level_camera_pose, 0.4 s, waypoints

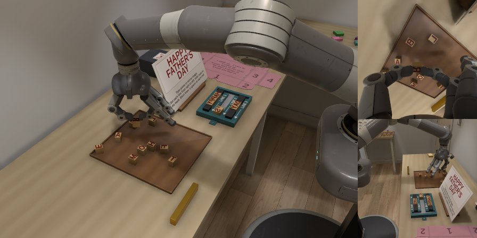R -132 611 760, 3 100 0, 100 -3 3, 16, tips 0 -22 158, 30 110 169, 0 18 161, -30 113 167. Camera 697, 0 63 78, 100 0 0
R467653440503600500600497503016t500500500i500500500m500500500r500500500

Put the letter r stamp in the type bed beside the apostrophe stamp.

R489651447506600506579492561001t500502498i500497502m500497498r500501499
